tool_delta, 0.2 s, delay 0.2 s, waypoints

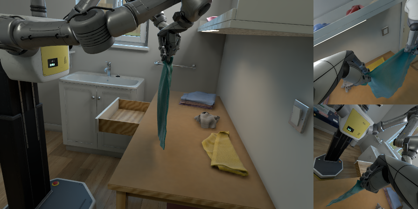R 44 99 848, 2 99 13, -67 -8 73, 0, tips 17 39 134, 26 53 135, 9 54 137, -11 52 132. L 69 99 1034, -4 98 -21, -99 -1 14, 0, tips 17 -42 135, 27 -53 135, 9 -55 136, -11 -51 132. Base. Camera 1363, 3 33 94, 100 -8 0

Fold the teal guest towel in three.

R499498501t504534484i493480491m496488492r500500500 L500497501502499500500t505462482i492520490m497512493 B500500500
